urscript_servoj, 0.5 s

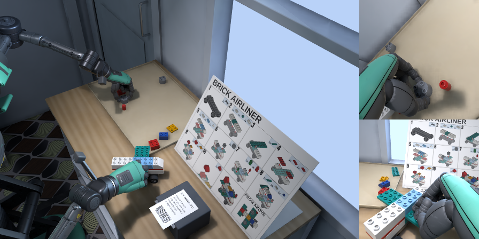R joints 46 42 -43 119 46 -44 49, 527 5 911, 11 65 -75, 91 25 34, 0, tips 21 44 80, 17 47 124, 6 44 75, -10 40 66, -22 39 60. L joints 84 98 -83 125 56 -58 58, 460 415 854, -1 0 -100, -94 -34 1, 15, tips 15 -25 124, 15 -66 125, 6 -44 69, -10 -40 61, -21 -40 55. Torso joints 186. Base. Camera 622 -628 1717, 4 72 -69, 100 -6 0
servoj([0.8052, 0.7320, -0.7559, 2.0821, 0.7958, -0.7620, 0.8617]) # right
rq_move(255) # right
set_thumb([0.021, 0.044, 0.080]) # right
set_index([0.017, 0.047, 0.124]) # right
set_middle([0.006, 0.044, 0.075]) # right
set_ring([-0.010, 0.040, 0.066]) # right
set_little([-0.022, 0.039, 0.060]) # right
servoj([1.4676, 1.7103, -1.4402, 2.1738, 0.9728, -1.0115, 1.0159]) # left
rq_move(215) # left
set_thumb([0.015, -0.025, 0.124]) # left
set_index([0.015, -0.066, 0.125]) # left
set_middle([0.006, -0.044, 0.069]) # left
set_ring([-0.010, -0.040, 0.061]) # left
set_little([-0.021, -0.040, 0.055]) # left
set_torso([0.186])
set_base([0.000, 0.000, 0.0000])

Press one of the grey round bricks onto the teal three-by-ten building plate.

set_index([0.017, 0.047, 0.125]) # right
servoj([1.4975, 1.7162, -1.3852, 2.1898, 1.0379, -1.0743, 0.9766]) # left
rq_move(254) # left
set_thumb([0.016, -0.039, 0.120]) # left
set_index([0.017, -0.052, 0.121]) # left
set_middle([0.006, -0.044, 0.064]) # left
set_ring([-0.010, -0.041, 0.058]) # left
set_little([-0.022, -0.042, 0.052]) # left
set_base([0.000, 0.000, 0.0003])
